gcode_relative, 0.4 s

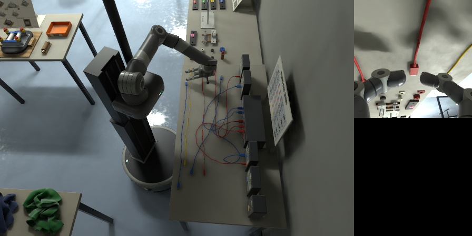R 232 563 34, -33 32 -89, -85 -51 13, 21, tips 0 -23 158, 30 124 157, 0 21 160, -30 125 157. Base. Camera 731 -588 1507, -30 42 -86, 89 45 -8

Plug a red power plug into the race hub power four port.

G91 G1 X-9.8 Y2.1 Z-22.4 A-0.1 B0.0 C2.4 S21.3
